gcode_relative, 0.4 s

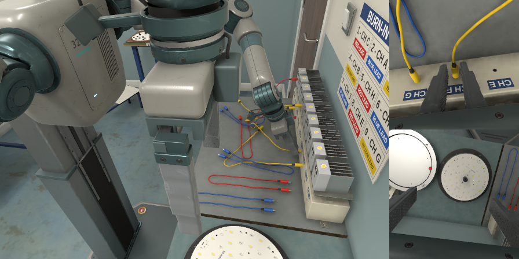R 463 -331 474, 0 0 -100, 0 100 0, 128. L 679 194 50, 47 0 -88, 0 100 0, 22. Base. Camera 521 -537 720, -22 75 -62, 97 21 -9

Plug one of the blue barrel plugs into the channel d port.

T2 G91 G1 X-12.8 Y0.0 Z17.0 A0.1 B0.0 C-1.0 S21.8
M100 (base) -0.4 -0.1 0.0
